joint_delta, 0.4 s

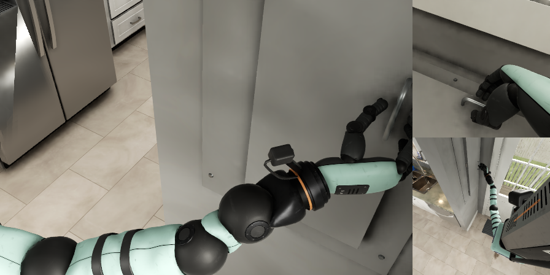R joints -25 69 55 -26 -15 118, 684 494 1496, 0 94 34, 100 0 0, 27, tips 15 26 124, 22 68 125, 5 69 125, -13 69 122, -33 70 109. Torso joints 555. Base. Camera 700 -7 1870, -38 61 -70, 85 53 1

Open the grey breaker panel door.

R498502497503500498501t500500500i500499501m500499500r500499500l500500500 B500500500
